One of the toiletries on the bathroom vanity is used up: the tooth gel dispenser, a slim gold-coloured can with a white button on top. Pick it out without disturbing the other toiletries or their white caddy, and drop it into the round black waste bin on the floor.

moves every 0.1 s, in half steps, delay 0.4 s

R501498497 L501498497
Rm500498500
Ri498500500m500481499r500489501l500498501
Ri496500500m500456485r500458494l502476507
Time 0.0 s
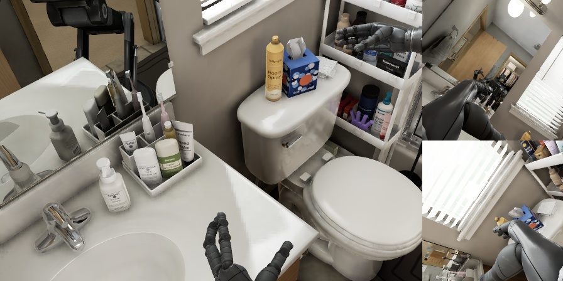C546 R577659484402511483486525596096t515488623i521606624m504606625r487607622l472604602e649723456 L505650339525506597590534475096t515512623i521394624m504394625r487393622l472396602e564717271

Ri495500500m502445462r502437467l506446496
Rm502460457r503450448l507440468 L499500498
Ri498500500m502483470l505463455
Rl501489465
Rm500499494l500500486
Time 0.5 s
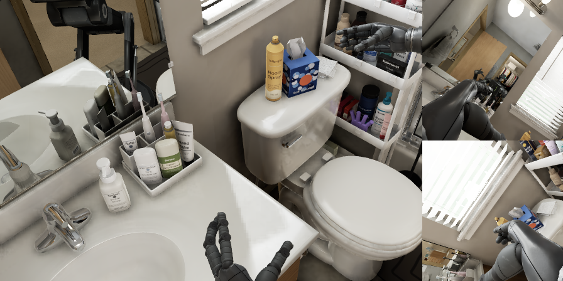C546 R577659484402511483486525596085t515488623i518605624m504571617r487576620l473588608e649723456 L505650339525506597590534475096t515512623i521394624m504394625r487393622l472396602e563717271

Ri500499500m500500495r500501495l500501494
R495494496t500506501i500494501
R488490493502498499500t500511501i500489501
R478484486503496498500t500512501i500486501
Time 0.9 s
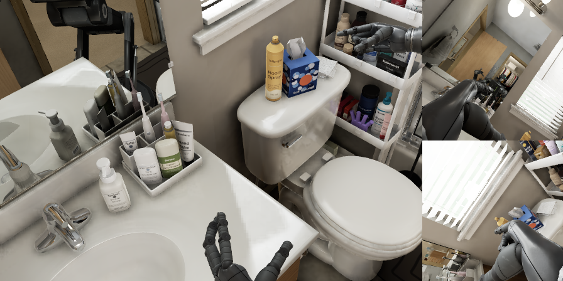C546 R577659484402511483486525596072t515488623i515605624m506543579r490539571l478538564e649723456 L505650339525506597590534475096t515512623i521394624m504394625r487393622l472396602e563717271

R468476481506494494500t500513500i500486500
R451470473508492490500t500512500i500487500
R437464467509488489500t500513500i500487500
R422462463513484487500t500513500i500495500
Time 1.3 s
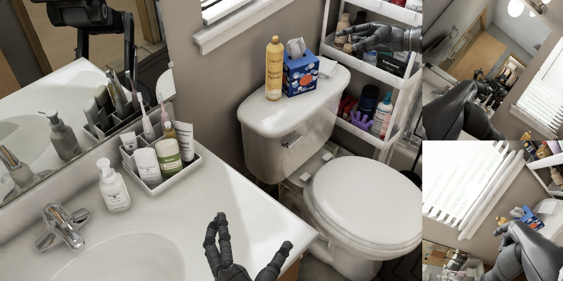C546 R575658483402511482486525596059t515496624i515596625m506543574r490540566l479539560e649722457 L505650339525506597590534475096t515512623i521394624m504394625r487393622l472396602e563717271

R413462460517480482500t500504500i500495500
R408468460517478479500t500502500
R408474460517476479500t500502500
R412482462518476481500t500499500
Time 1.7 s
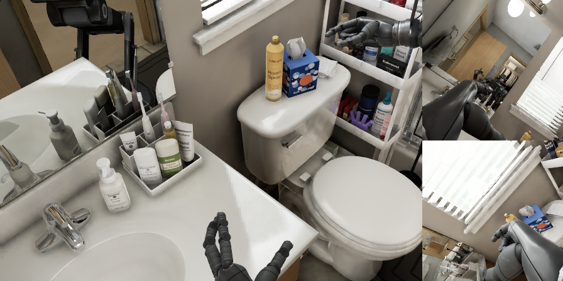C546 R564653477405519476480520596035t515512624i515579625m506543574r490540566l479539560e647713467 L505650339525506597590534475096t515512623i521394624m504394625r487393622l472396602e563717271

R413488464518478481500t500507499i500492499m500500499r500500499l500500499
R413496467518478481500t500502500i500499500m501500500r500500499l501500500
R412502470520476479500t500507499i500494499m500500499l500500499
R412508470520476479500t500499500i500503500m500500501r500500501l500500501
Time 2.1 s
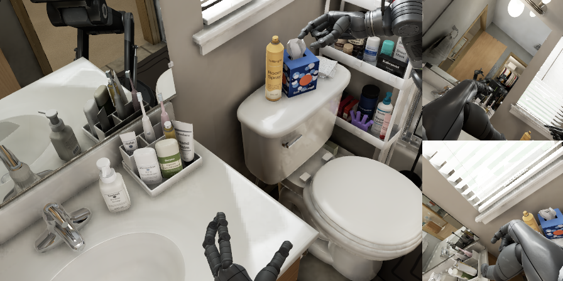C546 R545648469414536465467513594029t515516624i516576625m506543574r490540566l479539560e639693481 L505650339525506597590534475096t515512623i521394624m504394625r487393622l472396602e564717271

R410514469518476481500
R408522470518478481500
R405528472518478481500
R405532472517480482500e431420486
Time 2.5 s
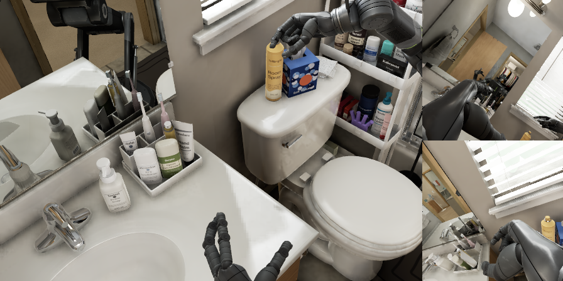C546 R527649463427554458453506588021t515521624i516571625m506543573r490540566l479539559e630674487 L505651339525506597590534475096t515512623i521394624m504394625r487393622l472396602e564717271

R405536472513482484500
R406538471511486488500l500500499
R405538472507490493500
R412538472
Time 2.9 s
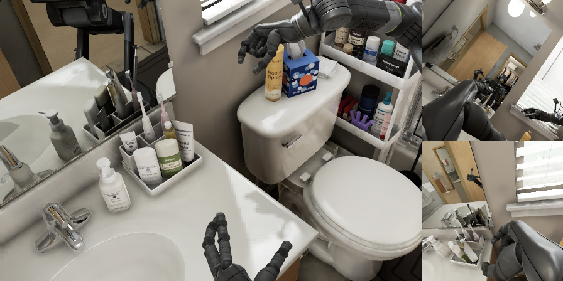C546 R508655457444569455440503580025t515519624i516575625m506543575r490540567l478539560e619655487 L505651339525506597590534475096t515512623i521394624m504394625r487393622l472396602e564717271

R416538474
R427534477e434490469
R437530482
R450526486
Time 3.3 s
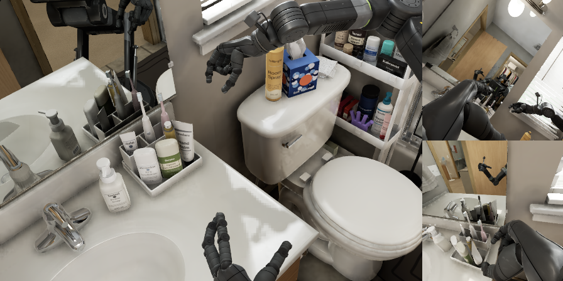C546 R488664452455577455433504574026t515519624i516575625m506543575r490540567l478539559e603641482 L505651339525506597590534475096t515512623i521394624m504394625r487393622l472396602e564717271

R461522488 L503498498
R472514490501500502500
R483510492
R492504496
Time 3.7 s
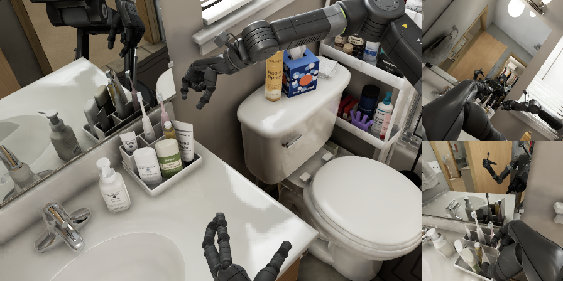C546 R473672447455577455433504574026t515519624i516575625m506543575r490540567l478539559e589638475 L505651339525506597590534475096t515512623i521394624m504394625r487393622l472396602e564717271

R498500497
hold
hold
hold
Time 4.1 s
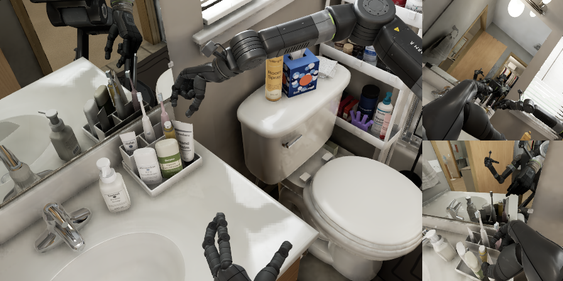C546 R467675446454577455433504574026t515519624i516575625m506543575r490540567l478539559e583637472 L505651339525506597590534475096t515512623i521394624m504394625r487393622l472396602e564717271

hold
hold
R505494497
hold
R503494498
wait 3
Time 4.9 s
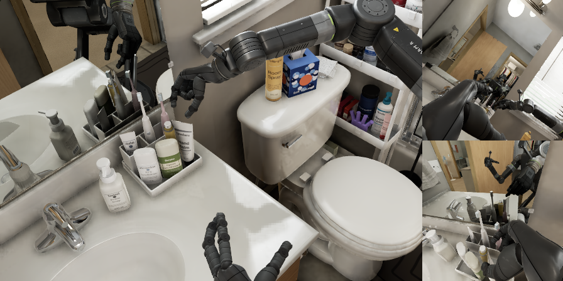C546 R467675446454577455433503574026t515519624i516575625m506543575r490540567l478539559e582637472 L505651339525506597590534475096t515512623i521394624m504394625r487393622l472396602e564717271

R498504497t500501500r500500499
R493510497t500508499i500493499m500500498r500500498l501500499
R488520496t500502500i500499500m500500499r500500499l501500500
R483528497t500509499i500492499m500500498r500500499l500500499
R482532495t500497501i500503501m500500501r500500501l500500501
R482530495e476498482
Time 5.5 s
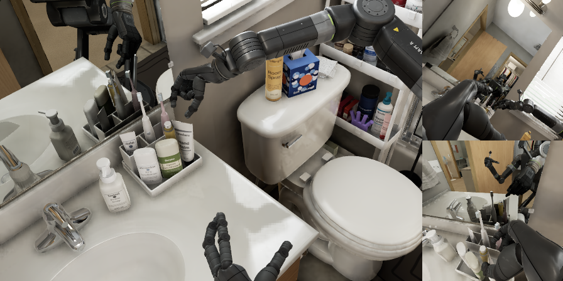C546 R467676445454577455433503574025t515519624i516574625m506543574r490540566l478539559e582637471 L505650339525506597590534475096t515512623i521394624m504394625r487393622l472396602e564717271

R482526495
R485520496i499501500
R488520496
R489518495
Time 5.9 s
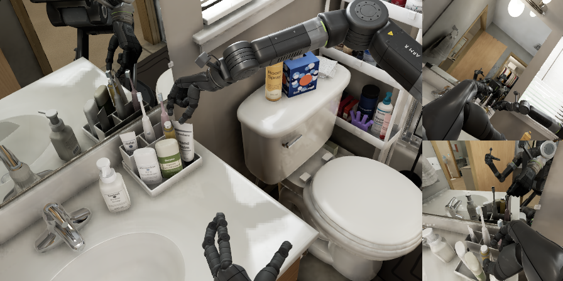C546 R463682445454577455433503574019t515524624i516571625m506543573r490540566l479539559e579639470 L505651339525506597590534475096t515512623i521394624m504394625r487393622l472396602e564717271

R489514495
R492510496
R496506498
R498504497
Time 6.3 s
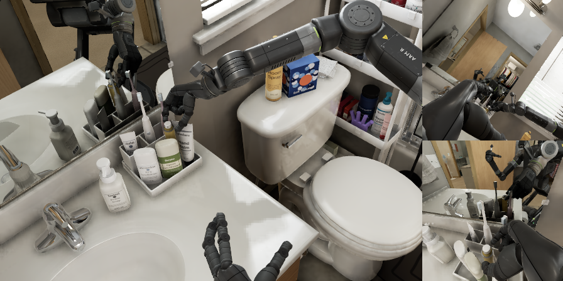C546 R460687445454577455433503574023t515520625i515573625m506543574r490540566l479539560e575639467 L505650339525506597590534475096t515512623i521394624m504394625r487393622l472396602e563717271

hold
hold
R502498499
Rt500506500i500495500
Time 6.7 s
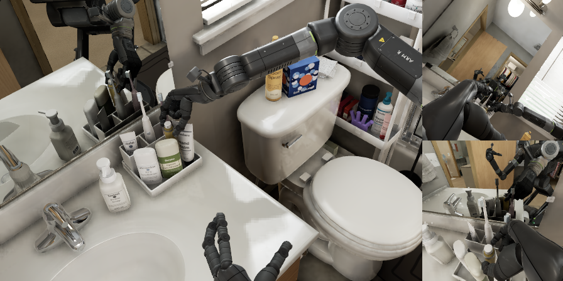C546 R458690444454577455433503574023t515520625i515573625m506543574r490540566l479539560e573640466 L505651339525506597590534475096t515512623i521394624m504394625r487393622l472396602e564717271

Ri500490500
Ri500493500
Rt499505500i500495500
Rt499501500i500499500
Rt500508498i502491498m500500499r500500499l500500499
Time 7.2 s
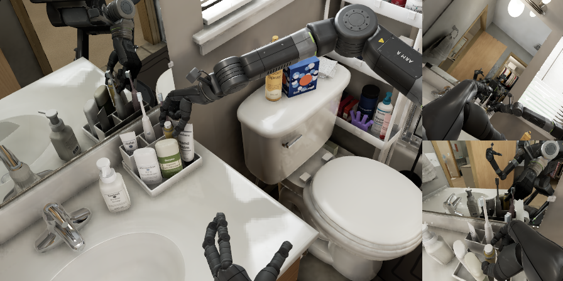C546 R457690444454577455433503574022t515521625i515573625m506543574r490540566l479539560e573641465 L505651339525506597590534475096t515512623i521394624m504394625r487393622l472396602e564717271

Rt501516495i503483495m500500497r500500497l500500497
Rt501521493i503479492l501500497
Ri503480493m500500497r500500497
Rt501521494i503479493m500500497r500500497l501501498
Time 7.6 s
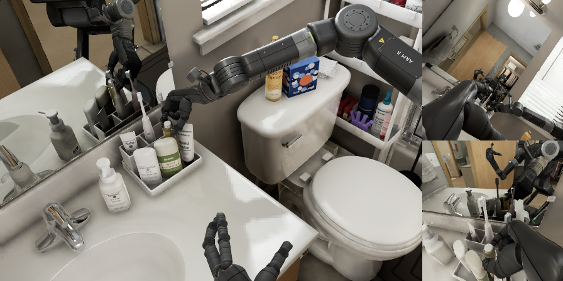C546 R457690444454577455433503574014t516526625i515566626m506543574r490540566l479539560e573641465 L505651339525506597590534475096t515512623i521394624m504394625r487393622l472396602e564717271

Rm500500497r500500497l500500498
Rm500500497r500500497l500500498
Rm500500497r500500497l500500498
hold
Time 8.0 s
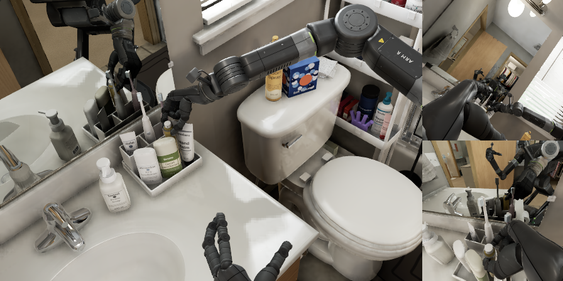C546 R457691444454577455433503574012t516527624i515564625m506543571r490540563l479539557e573641465 L505651339525506597590534475096t515512623i521394624m504394625r487393622l472396602e563717271

R501492497i503480493m500500497r500501498l500501498
R501486497
R501478497
R502474499i503481493m500501498r499501498l500501499
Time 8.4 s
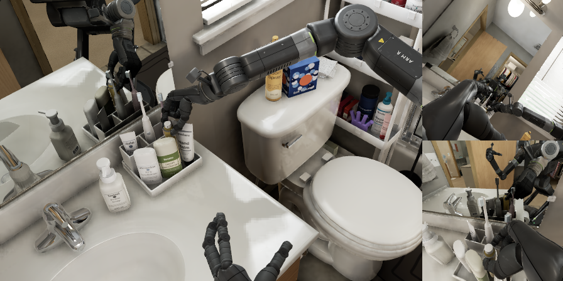C546 R457690444454577455433503574012t516527624i515564625m507544567r491540559l479540554e573641465 L505651339525506597590534475096t515512623i521394624m504394625r487393622l472396602e563717271

R499466498
R499460498
R501452497m500501500r500502499
R502446499
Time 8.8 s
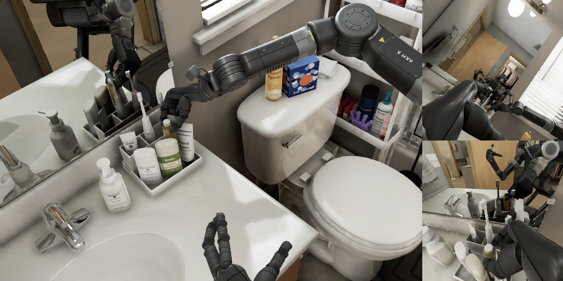C546 R457688444454577455433503574012t516527624i515564625m507544564r491541558l479541552e573640465 L505651339525506597590534475096t515512623i521394624m504394625r487393622l472396602e563717271

R502438499
R502432499
R503426498i504480493
R502418496
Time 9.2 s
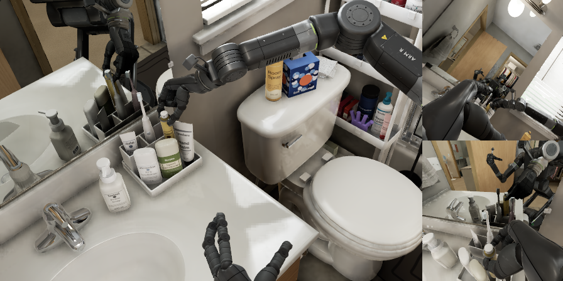C546 R457680444454577455433503574012t516527624i515564625m507545563r490542556l478541551e573638464 L505651339525506597590534475096t515512623i521394624m504394625r487393622l472396602e563717271

R503416498
R502418499
R502428499
R502442496
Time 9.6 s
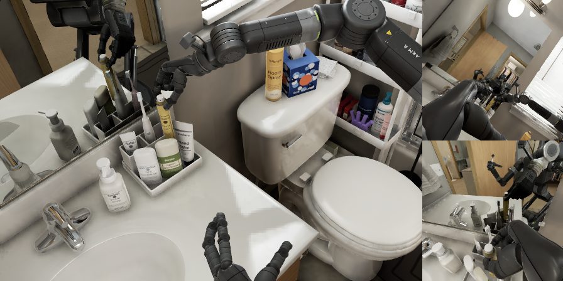C546 R457666444454577455433503574013t516527624i516564625m507545563r490543556l478541551e574633463 L505651339525506597590534475096t515512623i521394624m504394625r487393622l472396602e564717271

R503458498t503521493
R502470499
R502484499
hold
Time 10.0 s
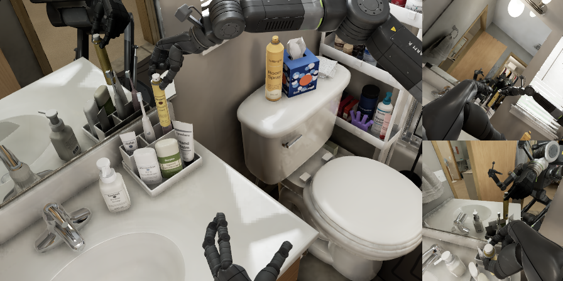C546 R457651444454577455433503574013t515527624i517564625m507545563r490543556l478541551e573628460 L505651339525506597590534475096t515512623i521394624m504394625r487393622l472396602e564717271

hold
hold
R511496502
R519494507
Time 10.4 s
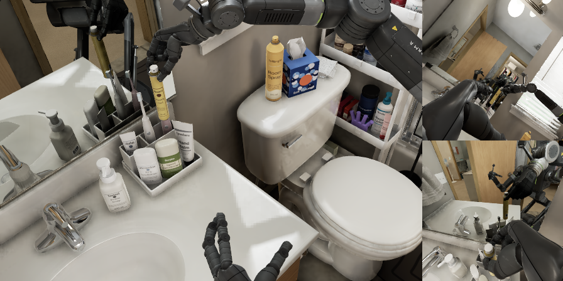C546 R457646444454577455433503574012t516527624i517564625m507545563r490543556l478541551e573626458 L505651339525506597590534475096t515512623i521394624m504394625r487393622l472396602e564717271

R532492515t503521494
R544496519
R558506526
R569518528e558522555
R578534527
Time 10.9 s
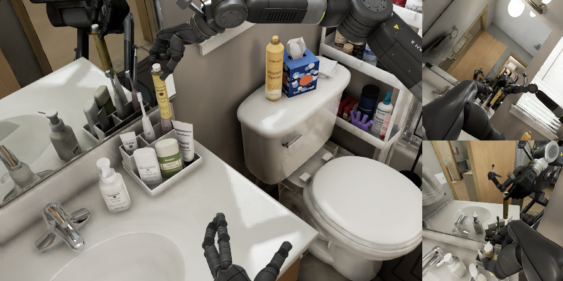C546 R459646445454577455433503574012t516527624i517564625m507545563r490543556l478541551e574626459 L505651339525506597590534475096t515512623i521394624m504394625r487393622l472396602e563717271

R583552524
R582566518500498500500
R577576514
R572582510499496498500
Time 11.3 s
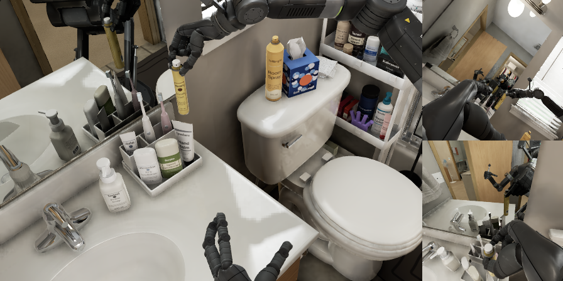C546 R471648451454577456433503575013t517527624i517564625m507545563r490543556l478541551e584627468 L505651339525506597590534475096t515512623i521394624m504394625r487393622l472396602e563717271

R569584507
R565586504
R563590504500498500500t503521494
R560592501
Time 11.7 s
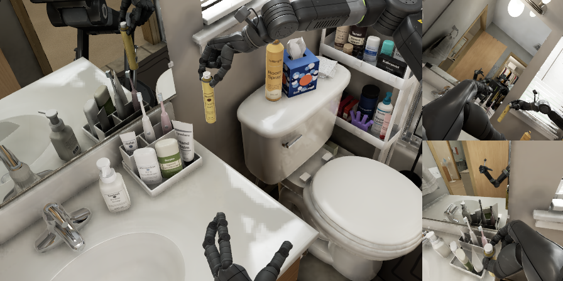C546 R487663455454576455433503574013t517527624i517564625m507545563r490543556l478541551e600637480 L505651339525506597590534475096t515512623i521394624m504394625r487393622l472396602e563717271

R558592500500496500500
R555592499
R554594498
R551594497502498499500e549548501
